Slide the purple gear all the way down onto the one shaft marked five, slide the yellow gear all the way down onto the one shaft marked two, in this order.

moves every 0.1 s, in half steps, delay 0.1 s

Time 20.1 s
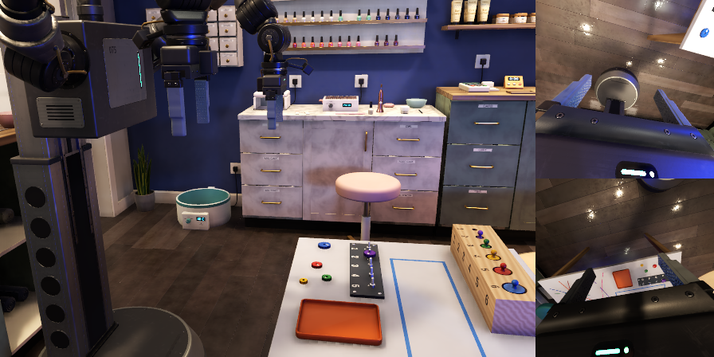C516 R467531434499600500517501599110e407442428 L503549546500600500483500401110e474450597

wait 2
R499498496501498498500
R498496489503498497500
R495494479504496495500
R491494471505494493500
R487494464505490491500
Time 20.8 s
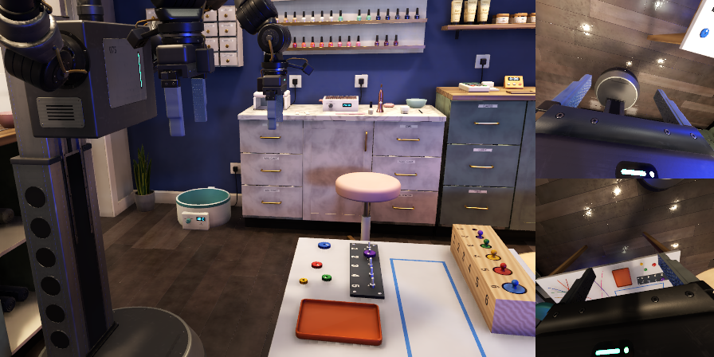C516 R466531430503600502513497599110e402444425 L503549546500600500483500401110e474450597

R486492457507488487500e453512477
R484494450507486486500e445516474
R481498447509484482500e441524469
R479504444509480480500e434532464
R478508441510478478500e434540464
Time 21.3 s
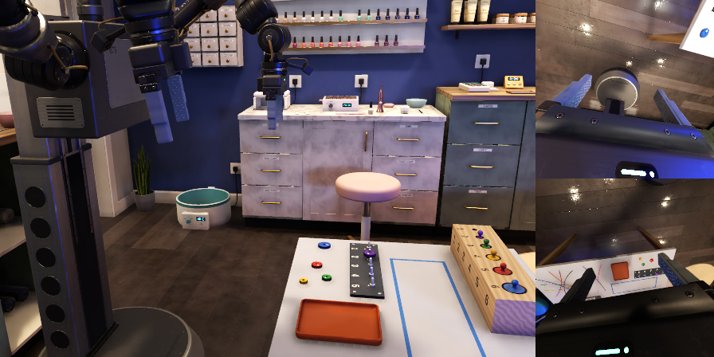C516 R462530417516598511498489599110e388449417 L503549546500600500483500401110e474450597

R476516443509476475500e433552462
R477526445508472471500e431564461
R479536450509468469500
R484546456508466467500
R491556465504464463500
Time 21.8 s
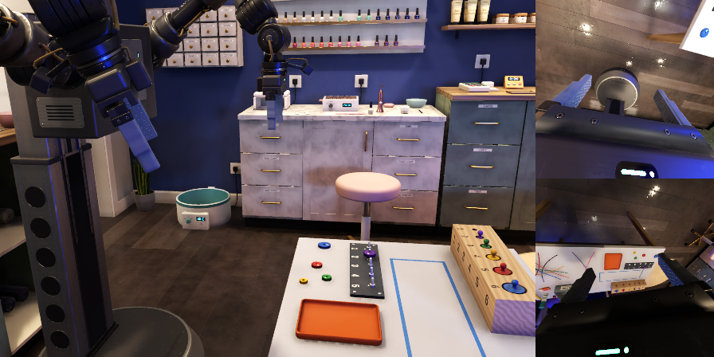C516 R456537403536590526469485594110e371466408 L503549546500600500483500401110e474450597

R504566478501460460500e461602467
R516572491498456457500e476610470
R528580506495454454500e493618476
R543582524493452453500e507618479
R558580540490450450500e529614485
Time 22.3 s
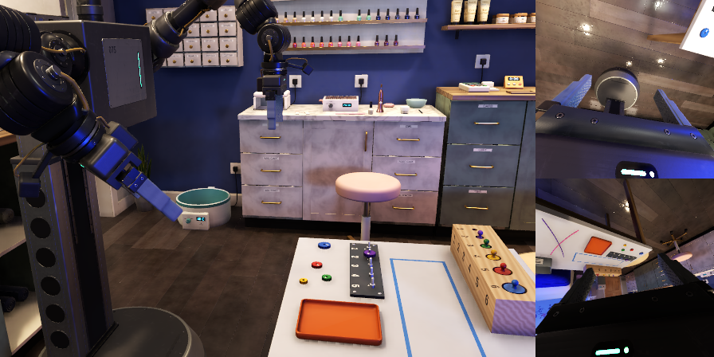C516 R461557402554572544432505573110e366495400 L503549546500600500483500401110e474450597

R574576556485448446500e545610493
R589568574481446445500e564602499
R596562589478444443500e581592505
R608544602475442438500e595576512
R610536615471442437500e603562519
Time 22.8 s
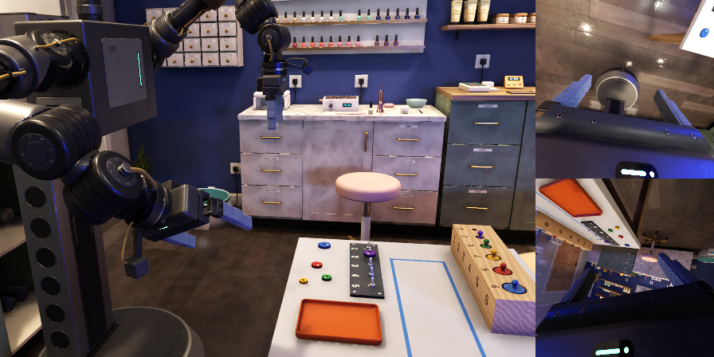C516 R484574422557552564420553529110e385521401 L503549546500600500483500401110e474450597

R612520622468444436500e612548527
R610506628466444435500e618532533
R604500632464444434500e625516538
R598494630459444435500e624498544
R592494624454444437500e624480552
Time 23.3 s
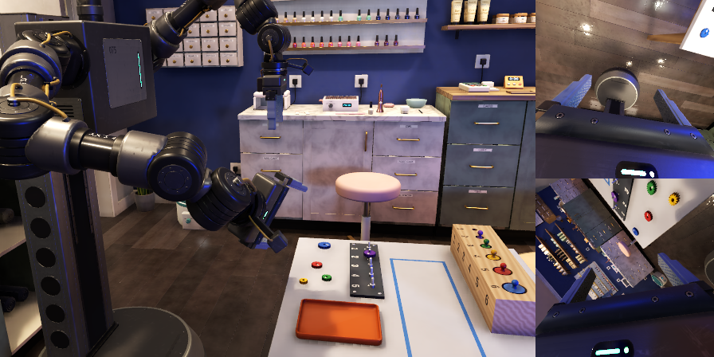C516 R512577455547542577464589473110e416528410 L503549546500600500483500401110e474450597

R582500605452448445500e618466556
R571506587449452452500e608456559
R562512560448460462500e592446558
R554514532447466471500
R549510511447470475500
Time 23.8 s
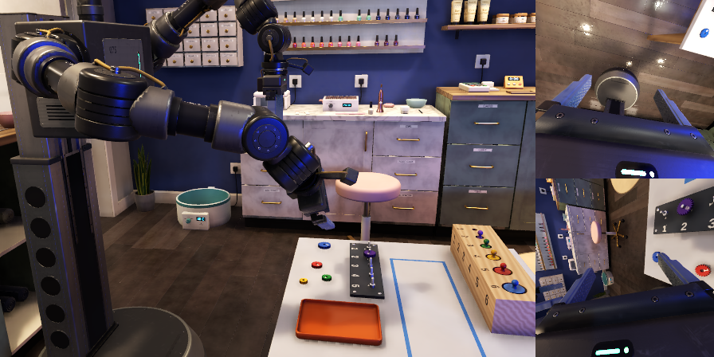C516 R530579475535561572518570431110e443516426 L503549546500600500483500401110e474450597

R545504493449472478500
R545496482450476480500
R543486475452478481500
R538480471455480484500
R537474468459482485500
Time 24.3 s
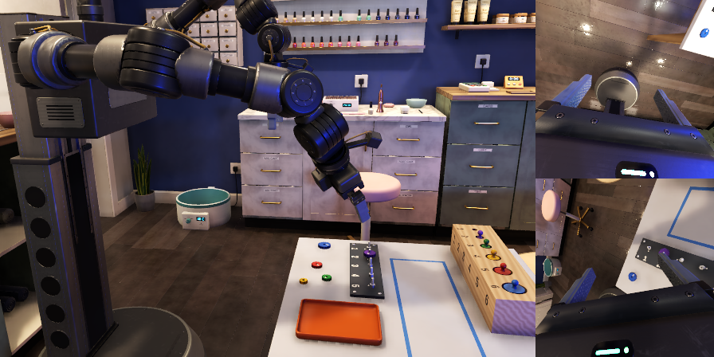C516 R542577470534581548546531417110e455502439 L503549546500600500483500401110e474450597

R535470468464486487500
R527470471470488489500
R524472474474490491500
R517476481479492493500
R514482486485494495500
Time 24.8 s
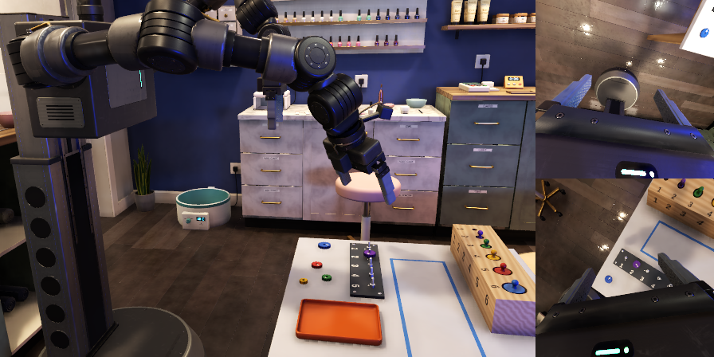C516 R549570463537588530557504418110e460494446 L503549546500600500483500401110e474450597

R507490492
R503496497496500499500
hold
hold
hold
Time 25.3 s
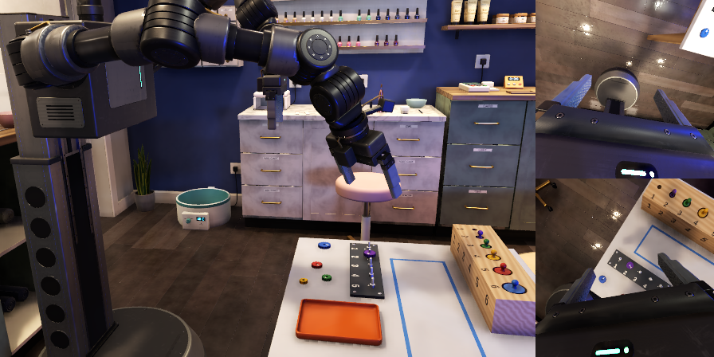C516 R550569462538588527558500418110e460492447 L503549546500600500483500401110e474450597

R500502500 L499502502
R500514500e498508499 L500514500e500514500
R500530500e498524499 L500530500e500530500
R500544500e498540499 L500544500e500544500
R500554500e500550500 L500554500e503550499
R500554500e500550500 L500552500e503550499
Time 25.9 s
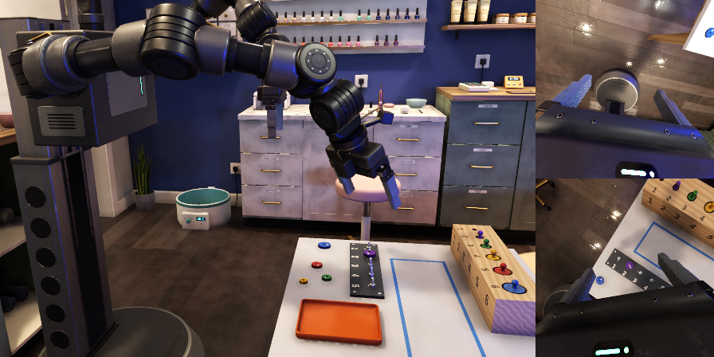C516 R550577462538588527558500418110e460500447 L503558546500600500483500401110e474458597

R500548500e500546500 L500548500e502546501
R499544502e500546500 L500546500e502546501
R499540502e499542497 L497542501e500542500
R500540500e498540499 L500538500e497540501
R501542498e500544500 L500542500e500542500
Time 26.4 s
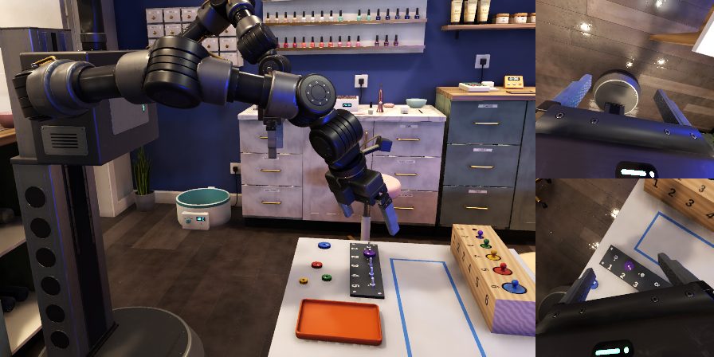C516 R550589462538588527558500418110e460511447 L503570546500600500483500401110e474470597

R500542500e500544500 L500542500e500542500
R500532500e498536499 L500534500e497536501
R500518500e498522499 L500518500e495524502
hold
R497498501 L497498501
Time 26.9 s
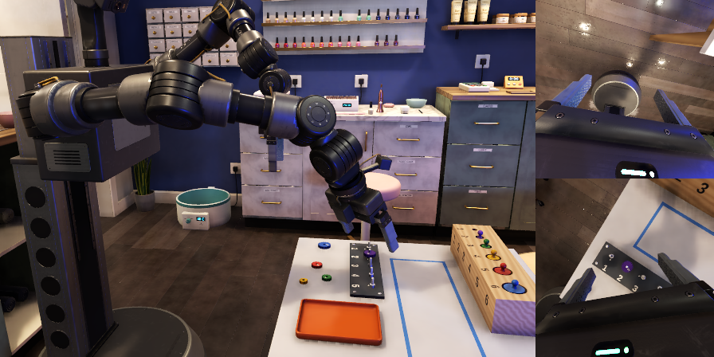C516 R550596462538588527558500418110e460519447 L503577546500600500483500401110e474477597

hold
hold
R500506500500500500460
R500516500500500500460
R501528498500500500460
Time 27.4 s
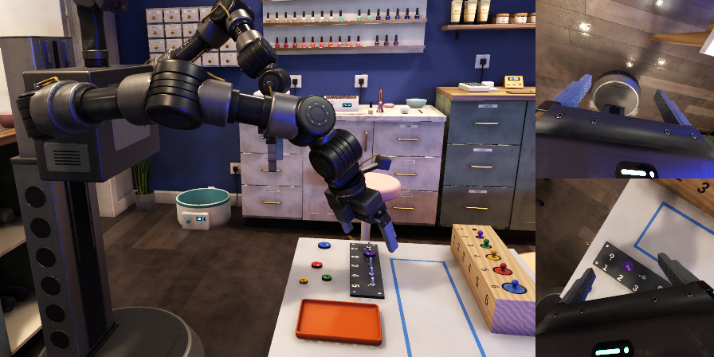C516 R550597462538588527558500418108e460519447 L503577546500600500483500401110e474477597

R501534498500500500460
R501532498500500500460
R500524500500500500460
R500514500500500500470
hold
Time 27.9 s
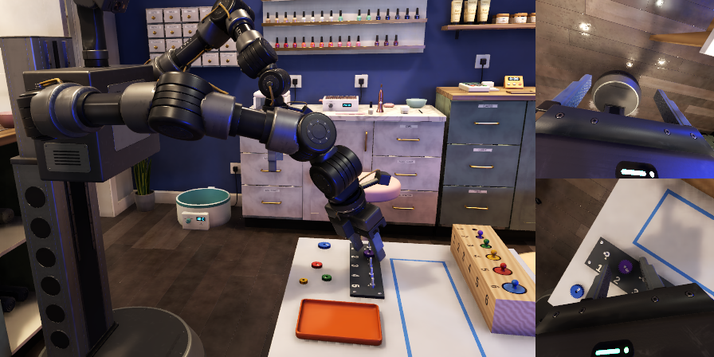C516 R550604462538588527558500418036e461524448 L503577546500600500483500401110e474477597

hold
hold
hold
hold
R499500502500500500466
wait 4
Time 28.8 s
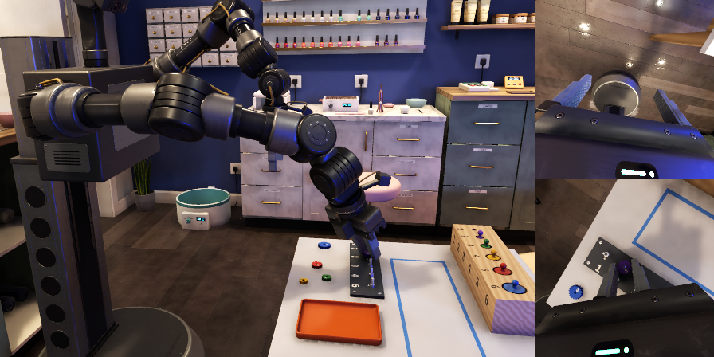C516 R550604462538588527558500418024e461524448 L503577546500600500483500401110e474477597

R497500501
R497496501
R497488501
R497476501
R497464501
R497464501500508500500
R498480499500524500500
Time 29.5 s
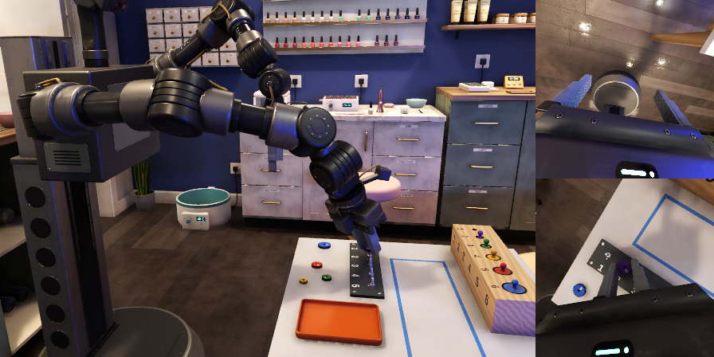C516 R550599462538588527557500418024e460520447 L503577546500600500483500401110e474477597

R499494496500536500500
R499500491500538500500
R500500489501538498500
R497498484500540500500
R498498482500540500500
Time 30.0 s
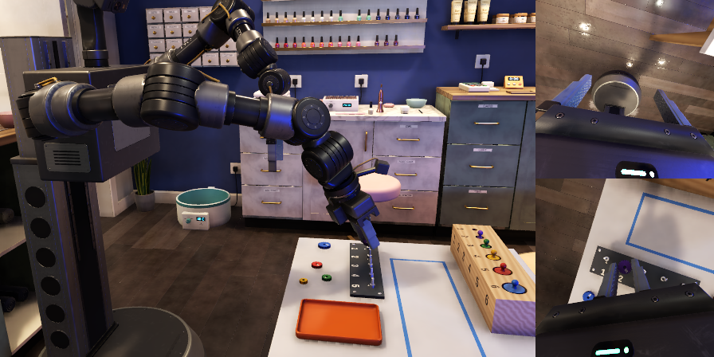C516 R550598460545588514529500404024e458519444 L503577546500600500483500401110e474477597

R497500480500540500500
R495502477500540500500
R497500473500540500500
R495498471500540500500
R495498471500538500500
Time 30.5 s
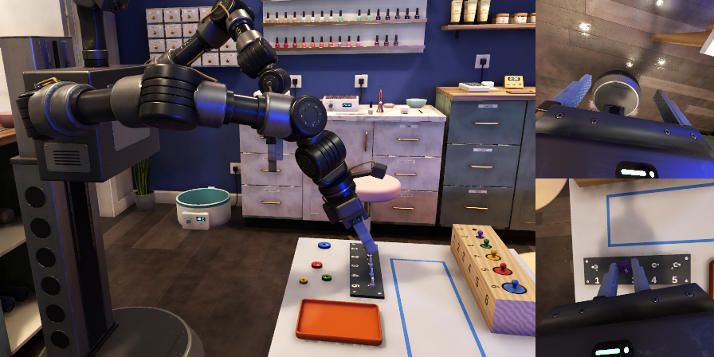C516 R549598454547588497493500400024e458520444 L503577546500600500483500401110e474477597

R494500468500540500500
R493500466500540500500
R494500464500538500500
R493500459500538500500
R493502459500540500500
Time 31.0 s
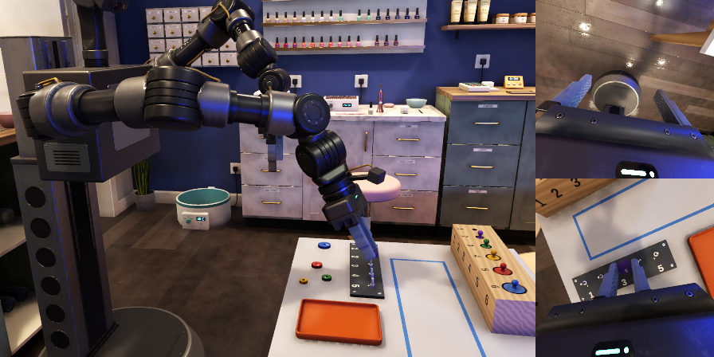C516 R547597445543588481459501409024e460521446 L503577546500600500483500401110e474477597

R492502457497540501500
R492502457497540501500
R493502459500540500500
R494502468500540500500
R495500477500540500500
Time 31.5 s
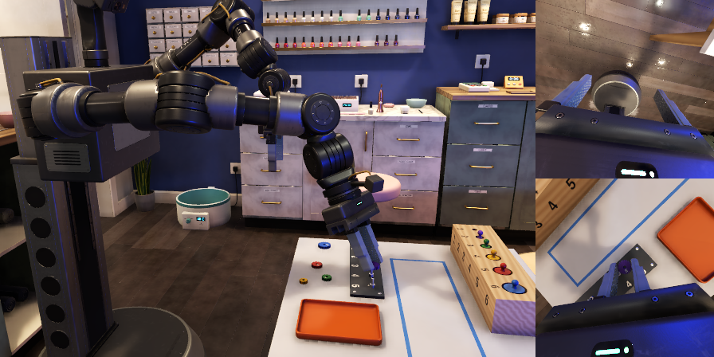C516 R545598434533588467429500430024e464524454 L503577546500600500483500401110e474477597

R498502489498534499500
R499508496498524499500
R498510499499516502500
R498506499500510500500
R500502500500506500500
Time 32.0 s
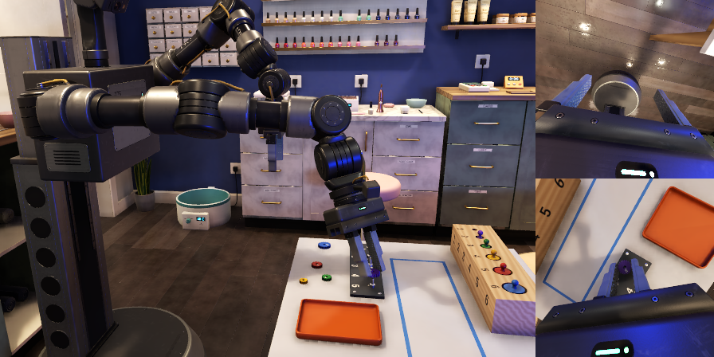C516 R544600432524589460414500448024e469528465 L503577546500600500483500401110e474477597

hold
hold
hold
hold
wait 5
R500502500500498500500
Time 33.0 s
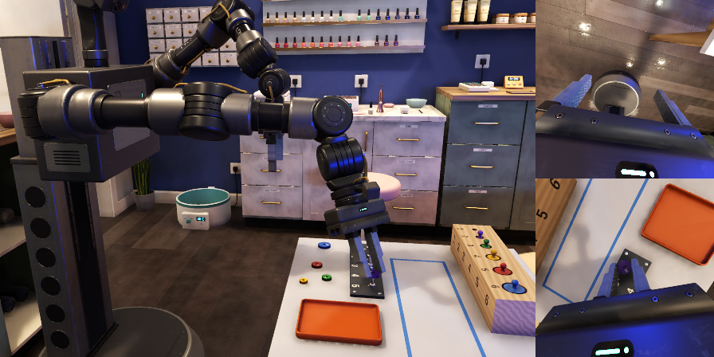C516 R544600432523588459413500450024e469529466 L503577546500600500483500401110e474477597

R500504500500494500500
R500504500
R500504500
hold
hold
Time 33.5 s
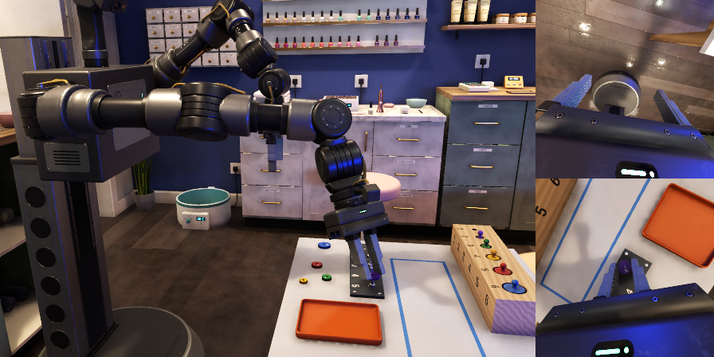C516 R544601431524588460415500448024e469529464 L503577546500600500483500401110e474477597

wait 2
R500502500
R500506500
R499510502
R499512502
R500512500
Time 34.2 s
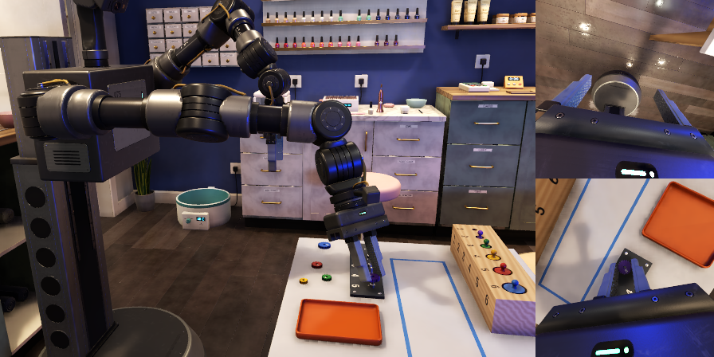C516 R544603431524588460415500448024e468530464 L503577546500600500483500401110e474477597

R500510500
R500506500
R499504502
hold
hold
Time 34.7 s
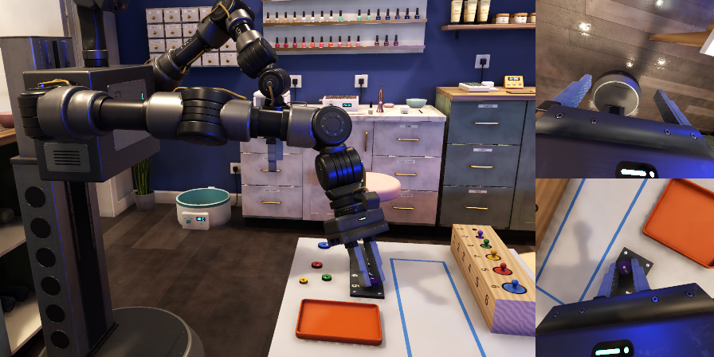C516 R544605431524588460415500448024e469531464 L503577546500600500483500401110e474477597

R500500500
hold
hold
R500502500
R500504500
hold
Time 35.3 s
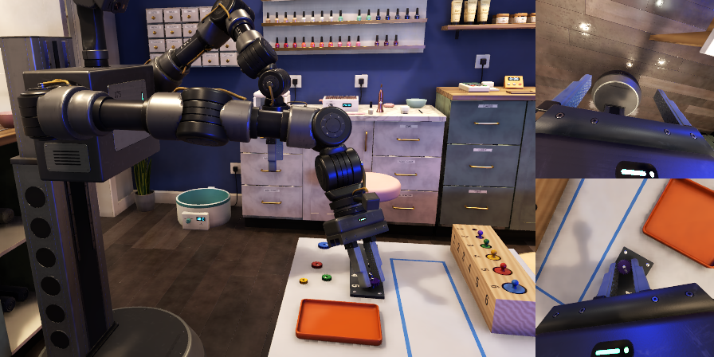C516 R544605431524588460415500448024e469531464 L503577546500600500483500401110e474477597

hold
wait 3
R500502500500500500511
hold
hold
hold
